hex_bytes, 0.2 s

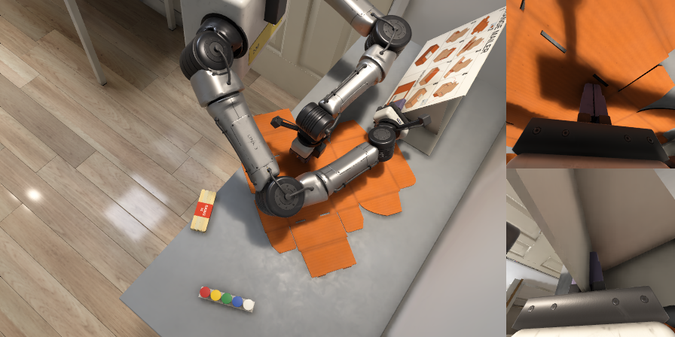R 486 954 728, 50 12 86, 69 53 -48, 3. L 204 1018 586, 0 100 0, 65 0 76, 0. Base. Camera 1893, 5 88 47, 100 -6 0

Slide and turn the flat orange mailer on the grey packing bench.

8088087FE800800800FFF7FB77E807800800800F25800800800
